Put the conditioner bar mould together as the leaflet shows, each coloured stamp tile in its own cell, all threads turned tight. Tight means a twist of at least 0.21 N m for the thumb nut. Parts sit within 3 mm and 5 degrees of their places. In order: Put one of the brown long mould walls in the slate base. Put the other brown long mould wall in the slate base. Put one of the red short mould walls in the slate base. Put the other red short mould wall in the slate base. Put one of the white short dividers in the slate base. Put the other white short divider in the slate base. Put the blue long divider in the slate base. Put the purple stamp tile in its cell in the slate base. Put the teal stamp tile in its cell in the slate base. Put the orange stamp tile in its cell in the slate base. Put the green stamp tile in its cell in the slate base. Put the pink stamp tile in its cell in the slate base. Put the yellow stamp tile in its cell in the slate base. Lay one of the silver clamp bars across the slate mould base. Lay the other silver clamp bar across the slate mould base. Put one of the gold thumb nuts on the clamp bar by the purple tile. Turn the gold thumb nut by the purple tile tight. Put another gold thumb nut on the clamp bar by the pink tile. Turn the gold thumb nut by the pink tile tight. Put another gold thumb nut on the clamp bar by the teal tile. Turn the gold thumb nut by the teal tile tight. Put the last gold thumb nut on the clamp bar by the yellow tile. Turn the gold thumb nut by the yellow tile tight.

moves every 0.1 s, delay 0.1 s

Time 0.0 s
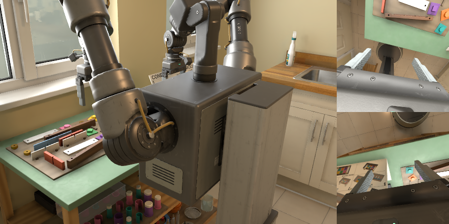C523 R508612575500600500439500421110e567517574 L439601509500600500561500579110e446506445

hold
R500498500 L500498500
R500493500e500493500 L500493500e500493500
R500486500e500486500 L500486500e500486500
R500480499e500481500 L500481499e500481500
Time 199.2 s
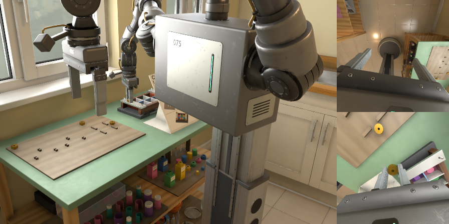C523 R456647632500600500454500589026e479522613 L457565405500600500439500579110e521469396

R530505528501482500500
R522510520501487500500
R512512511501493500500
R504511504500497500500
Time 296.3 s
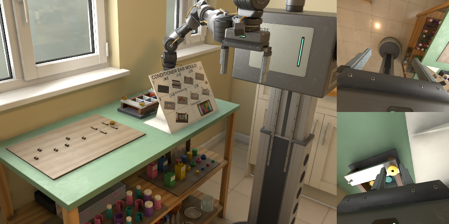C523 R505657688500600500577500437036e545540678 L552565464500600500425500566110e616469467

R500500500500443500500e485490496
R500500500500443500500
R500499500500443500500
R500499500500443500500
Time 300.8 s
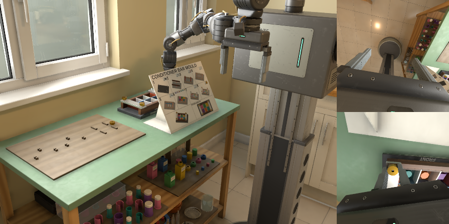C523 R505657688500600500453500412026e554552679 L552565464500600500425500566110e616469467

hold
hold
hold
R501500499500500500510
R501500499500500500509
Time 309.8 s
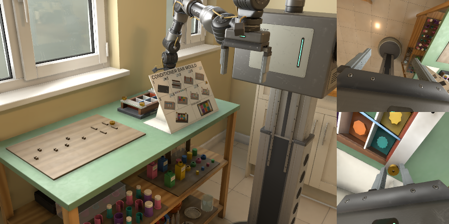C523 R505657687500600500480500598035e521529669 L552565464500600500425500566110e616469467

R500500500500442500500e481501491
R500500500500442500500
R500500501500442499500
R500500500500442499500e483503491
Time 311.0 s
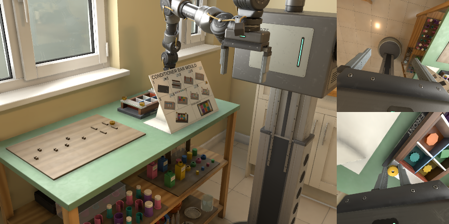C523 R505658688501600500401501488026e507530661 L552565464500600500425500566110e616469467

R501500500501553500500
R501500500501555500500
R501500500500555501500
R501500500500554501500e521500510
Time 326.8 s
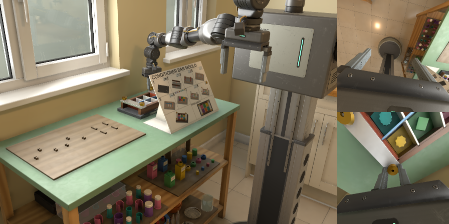C523 R479656709500600500410500456027e517572666 L552565464500600500425500566110e616469467

R501500499500499500510
R501500499500499500509
hold
R499499500500500500500
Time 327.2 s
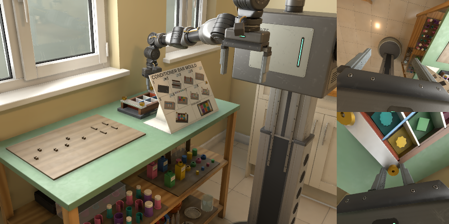C523 R479657709500600500410500456037e518572666 L552565464500600500425500566110e616469467

R500499500500496500500
R500499500500476500500
R501500501500454500500
R500499500500444500500
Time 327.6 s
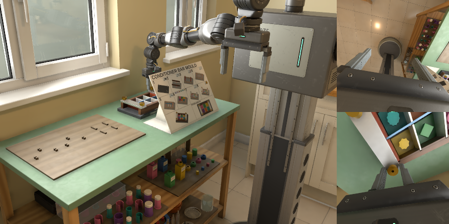C523 R479656709500600500424500435036e517571666 L552565464500600500425500566110e616469467

R500499500500443500500
R500499500500442500500
R500499500500443500500
R500500500500444500500
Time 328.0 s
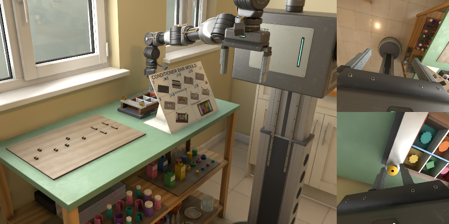C523 R479656709500600500501500400036e516570666 L552565464500600500425500566110e616469467

R500500500500443501500e508492506
R500500500500443501500
R502500500500443500500
R500499500500443500500
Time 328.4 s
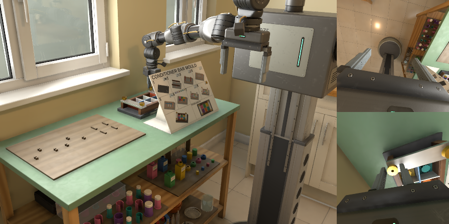C523 R479657709500600499577500437036e518567668 L552565464500600500425500566110e616469467

R500499500500443500500
R500500500500444501500
R500500500500443501500
R500499500500443501500e502489502
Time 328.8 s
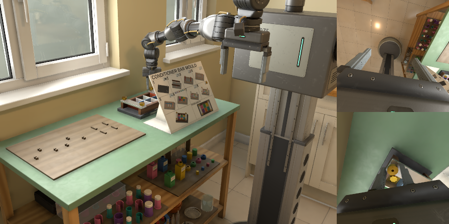C523 R479657709500600499598500519036e519562669 L552565464500600500425500566110e616469467

R500499500501443500500
R500500500501444500500
R500500500500443500500
R500500500500444501500
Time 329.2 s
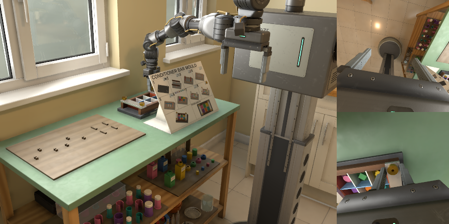C523 R479656709500600500549500587036e519556670 L552565464500600500425500566110e616469467

R500500500500443501500
R500499500500443500500
R500499500500444500500e494491496
R500500500500443500500e497497499
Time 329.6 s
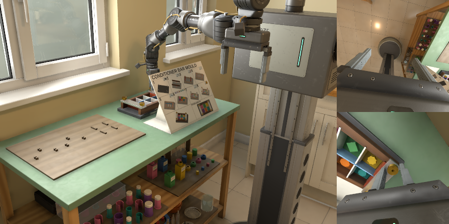C523 R479656709500600500465500593036e516549669 L552565464500600500425500566110e616469467

R500500500500447501484
R500499500500468500500
R501499500500489500500
hold
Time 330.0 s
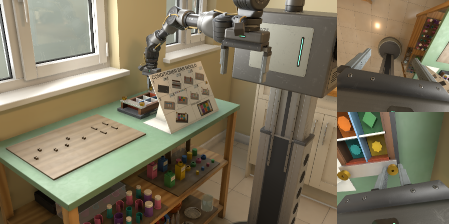C523 R479656709500600500417500556027e514548668 L552565464500600500425500566110e616469467

R500500499500504500500
R500500500500525500491e505508503
R500500500499546500500
R500500500499556500500
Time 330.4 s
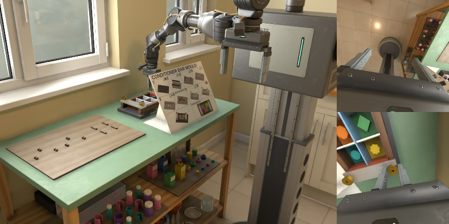C523 R479656709500600500433500575027e515549669 L552565464500600500425500566110e616469467

R500500500500558500500
R500500500500557500500e506516502
R500500500500557500500
R500500500500558500500
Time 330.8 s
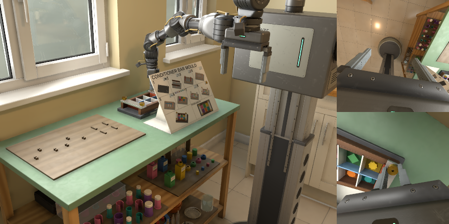C523 R479656709500600500514500599027e518555670 L552565464500600500425500566110e616469467

R500500500500557500500
R500500500500557500500
R500500500500557500500
R500500500500557500500
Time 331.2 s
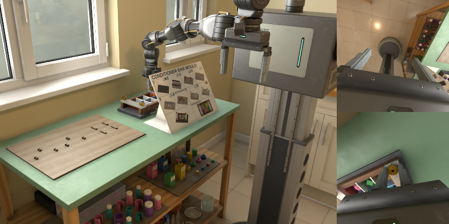C523 R479656709500600500585500553027e519561670 L552565464500600500425500566110e616469467

R500500500500557500500
R500500500500557500500
R500500500500557500500
R500500500500557500500
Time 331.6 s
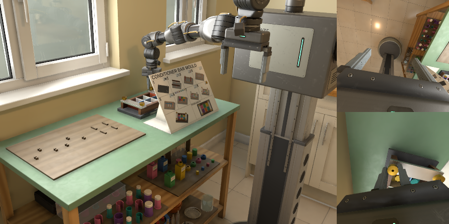C523 R479657709500600500595500469027e518566668 L552565464500600500425500566110e616469467

R501500500500557500500
R501500500500557500500
R501500500500557500500
R501500500500557500500
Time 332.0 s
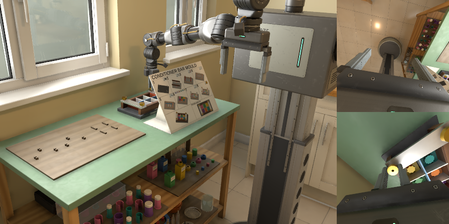C523 R479657709500600500537500407027e517569667 L552565464500600500425500566110e616469467

R501500499500558500500
R501500499500557500500
R501500499499556500500
R501500499500557500500
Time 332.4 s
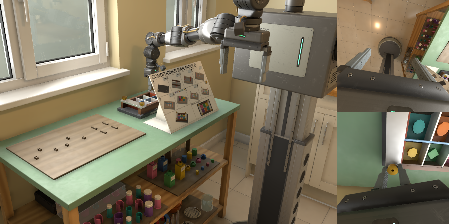C523 R479657709500600500453500412027e517571666 L552565464500600500425500566110e616469467

R501500499500554500500
R501500499499533500500
hold
R501500499500502500500
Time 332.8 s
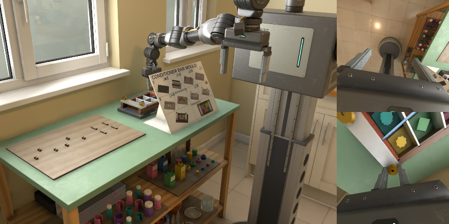C523 R479657709500600500410500456027e516571666 L552565464500600500425500566110e616469467

hold
hold
R501500499500499500510
R501500499500499500509
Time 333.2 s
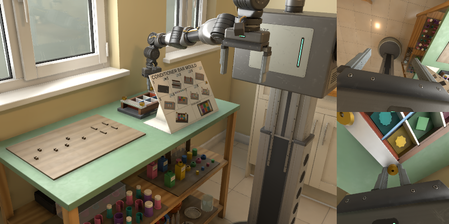C523 R479657709500600500410500457027e517572666 L552565464500600500425500566110e616469467

hold
hold
R500499500500496500500
R500499500500476500500
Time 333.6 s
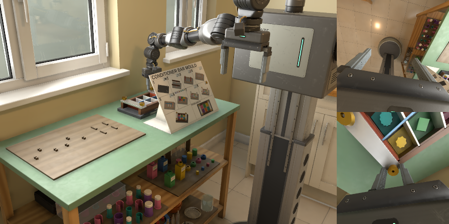C523 R479657709500600500411500455036e517572666 L552565464500600500425500566110e616469467

R500500500500454500500
R500500500500444501500
R500499500500443501500
R501500500500442500500
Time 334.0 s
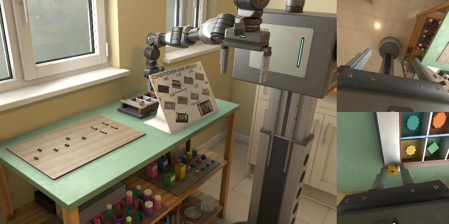C523 R479657709499600500458500409036e517571666 L552565464500600500425500566110e616469467

R500500500500443500500
R499499500500444500500
R499499500500443500500
R500500500500443500500
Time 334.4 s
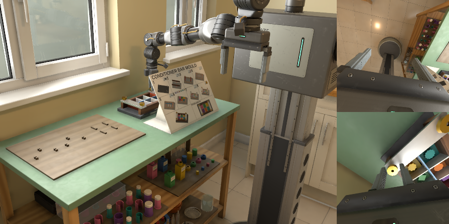C523 R479657709500600499543500410036e516570666 L552565464500600500425500566110e616469467

R500500500500443500500
R501499500500443500500
R501499500500443501500e508494505
R500500500500443501500
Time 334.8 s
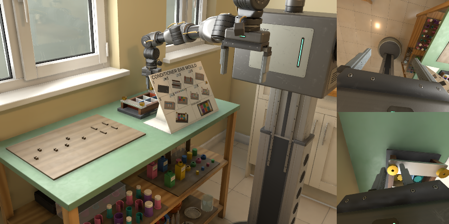C523 R479657709500600499597499475036e517567667 L552565464500600500425500566110e616469467

R500500500500443501500
R500500500501442500500
R500500500501443500500
R500499500500443500500
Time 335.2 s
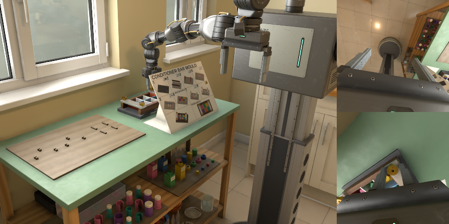C523 R479657709500600500581500559036e519563669 L552565464500600500425500566110e616469467

R500499500500444500500
R500500500500444501500
R500500500500443501500e499488501
R500499500500443500500
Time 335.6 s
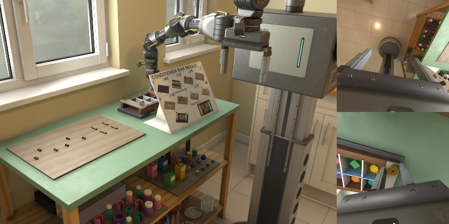C523 R479657709500600500507500600036e519556670 L552565464500600500425500566110e616469467

R500499500500444500500
R500500500500443500500
R500500500500447500484
R500500500500468500500
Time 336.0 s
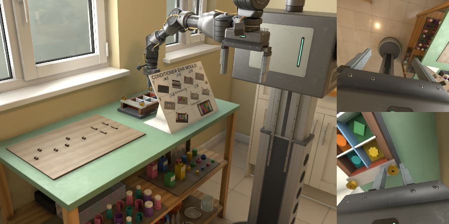C523 R479657709500600500428500570036e516550669 L552565464500600500425500566110e616469467

R500499500500490501500
hold
R501499500500504500500
R501499500500525500492
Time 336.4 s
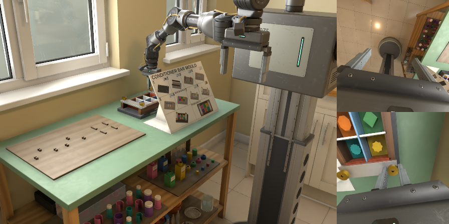C523 R479657709500600500417500556027e515548668 L552565464500600500425500566110e616469467

R500500500500546500500e508512503
R500500500500555500500
R501500500500557501500
R501500500500558500500
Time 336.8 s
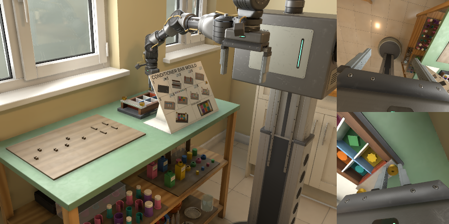C523 R479657709500600500470500596027e517552669 L552565464500600500425500566110e616470467

R501500500500558500500
R501500500500557500500e503518499
R501500499500556500500
R501500499500557500500
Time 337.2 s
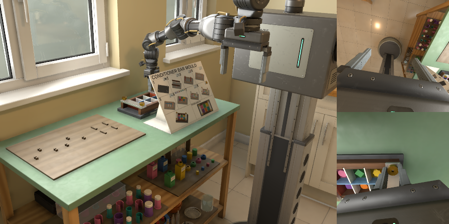C523 R479657709500600500555500584027e519559670 L552565464500600500425500566110e616469467

R501500499500557500500
R501500499500557500500
R501500499500557500500
R501500499500557500500
